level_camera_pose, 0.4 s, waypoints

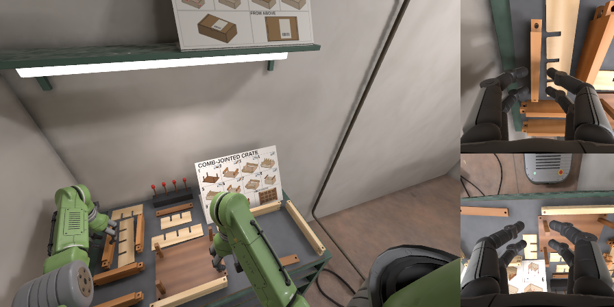R 0 620 268, 0 100 0, -95 0 -31, 39, tips 18 -28 147, 18 27 147, -18 27 147, -18 -27 147. L -500 720 382, 0 100 0, 95 0 32, 29, tips 18 22 146, 18 -23 147, -18 -23 147, -18 23 146. Base. Head -18 37. Camera 815, 0 60 80, 100 0 0
R500655317500600500405500469039t500500500i500500500m500500500r500500500 L375680346500600500595500532029t500500500i500500500m500500500r500500500 B500500500 E500500

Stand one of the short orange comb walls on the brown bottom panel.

R500655317500600500405500469040 L374690346499600500595501531030
